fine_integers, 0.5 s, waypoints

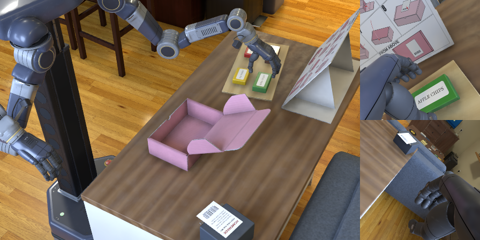R 327 -467 195, 17 2 -98, 98 9 17, 29, tips 15 25 124, 21 69 125, 4 69 125, -13 70 122, -27 72 109. L 621 396 74, 0 0 -100, -98 -19 0, 75, tips 15 -2 124, 21 -92 126, 4 -92 125, -12 -92 121, -27 -92 108. Base. Camera 1216 -1128 1320, -40 62 -68, 86 51 -4
32678,-46678,19470,20362,22280,1956,2929,1510,2468,12397,2075,6896,12509,408,6898,12472,-1275,6953,12162,-2713,7187,10911,62080,39628,7387,24242,-19943,-16,7485,1510,-205,12428,2103,-9187,12558,436,-9194,12513,-1205,-9229,12145,-2723,-9223,10810,0,0,0

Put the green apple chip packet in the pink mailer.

32716,-46658,19470,20366,22284,1954,2916,1526,2473,12398,2077,6880,12506,335,6836,12474,-1272,6957,12159,-2718,7200,10912,62287,39604,2717,24241,-19953,-8,7509,1522,-181,12425,2099,-9177,12528,443,-9191,12512,-1207,-9212,12146,-2758,-9410,10801,4,-2,0
